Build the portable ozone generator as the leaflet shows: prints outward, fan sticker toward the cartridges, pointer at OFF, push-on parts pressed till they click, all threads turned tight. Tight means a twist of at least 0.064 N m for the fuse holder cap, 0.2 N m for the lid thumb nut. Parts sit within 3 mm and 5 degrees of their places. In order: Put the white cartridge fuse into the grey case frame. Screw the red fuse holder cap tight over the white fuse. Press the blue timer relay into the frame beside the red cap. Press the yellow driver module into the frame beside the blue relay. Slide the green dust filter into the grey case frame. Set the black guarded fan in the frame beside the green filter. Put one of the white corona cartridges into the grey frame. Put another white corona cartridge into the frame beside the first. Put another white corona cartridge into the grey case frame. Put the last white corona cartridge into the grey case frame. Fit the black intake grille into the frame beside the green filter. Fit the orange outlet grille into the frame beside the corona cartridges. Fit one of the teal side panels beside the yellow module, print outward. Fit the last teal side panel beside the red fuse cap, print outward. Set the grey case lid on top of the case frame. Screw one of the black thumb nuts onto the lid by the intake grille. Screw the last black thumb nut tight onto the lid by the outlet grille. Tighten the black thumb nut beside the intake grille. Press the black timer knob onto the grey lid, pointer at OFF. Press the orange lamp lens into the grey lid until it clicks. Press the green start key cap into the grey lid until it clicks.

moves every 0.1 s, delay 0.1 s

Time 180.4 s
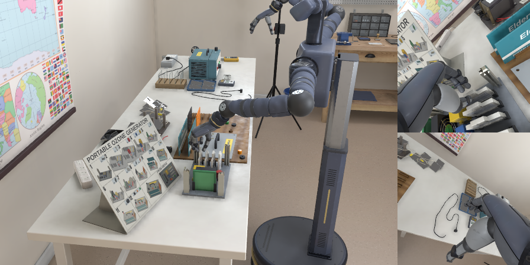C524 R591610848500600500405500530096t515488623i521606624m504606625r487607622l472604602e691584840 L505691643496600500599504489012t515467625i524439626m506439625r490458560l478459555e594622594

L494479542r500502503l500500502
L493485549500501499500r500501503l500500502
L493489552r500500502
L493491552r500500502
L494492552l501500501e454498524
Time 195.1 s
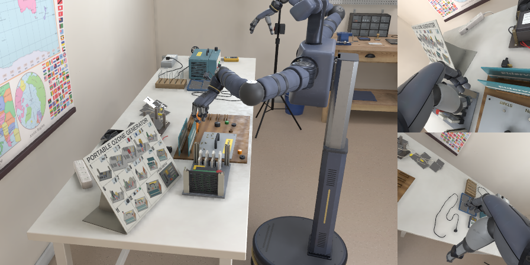C524 R591610848500600500405500530096t515488623i521606624m504606625r487607622l472604602e691584840 L504673681499600498584503554013t515467625i524439626m506440625r490460566l479461559e553621617

L498499556501518499500e475500534
L497500556501518499500e477499535
L497500556501517500500e479497535
L498501556501517500500
L498502556501516500500
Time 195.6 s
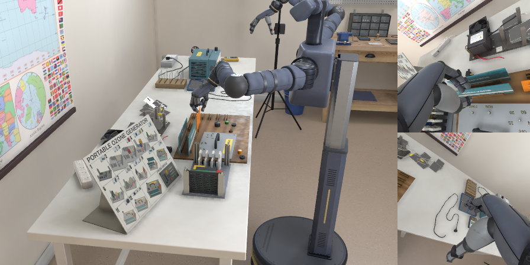C524 R591610848500600500405500530096t515488623i521606624m504606625r487607622l472604602e691584840 L503673711499600499597501524013t515467625i524439626m506440625r490460566l479461559e539620635

L498503556501516500500
L498504556501515500500
L498506555501514500500e489502541
L498509552501513500500e492501540
L498512541500510500500
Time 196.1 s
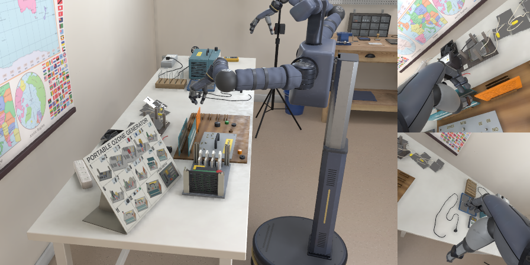C524 R591610848500600500405500530096t515488623i521606624m504606625r487607622l472604602e691584840 L502675742500600500600500496013t515467625i524439626m506440625r490460566l479461559e531622657

L499514525500506500500
L499511512501503500500
hold
hold
hold
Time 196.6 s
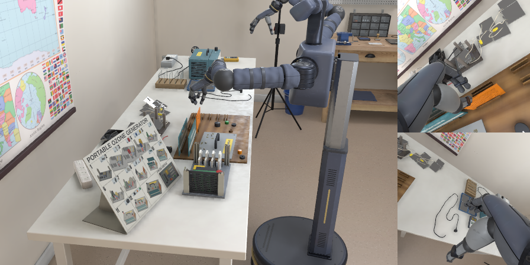C524 R591610848500600500405500530096t515488623i521606624m504606625r487607622l472604602e691584840 L501680752500600500599500487013t515467625i524439626m506440625r490460566l479461559e530624667

hold
L500510500
L499520499
L499526498
L499526498
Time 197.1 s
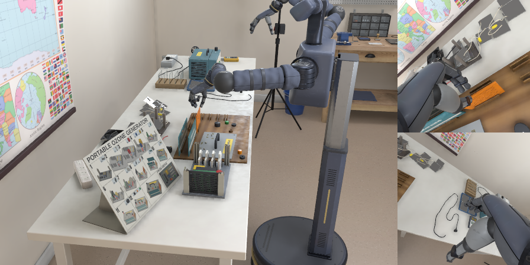C524 R591610848500600500405500530096t515488623i521606624m504606625r487607622l472604602e691584840 L501686751500600500599500487013t515467625i524439626m506440625r490460566l479461559e530627667

L499522499
L500517500
L501509500
L501503500
hold
